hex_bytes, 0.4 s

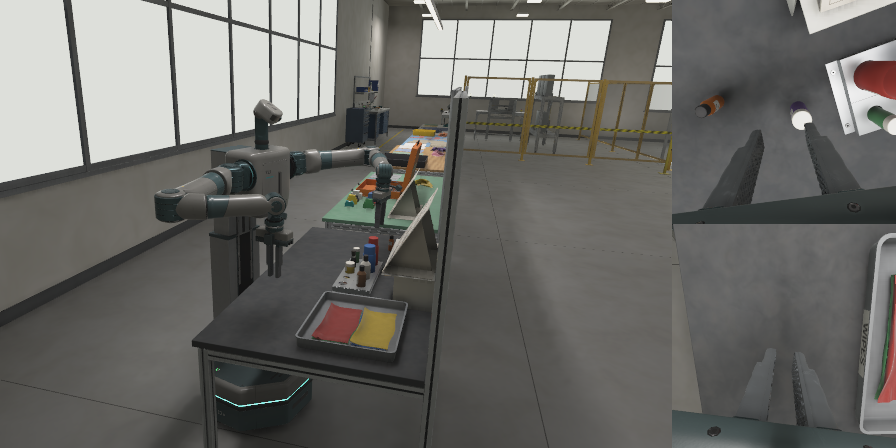R -202 674 1589, -1 100 0, 91 0 -41, 20. L 230 659 2199, -4 100 1, -44 -1 -90, 49. Base. Camera 832, 1 29 96, 100 -3 0

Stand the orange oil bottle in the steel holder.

8048007FE800800800D7A88446B9B980D850A699E3800800800
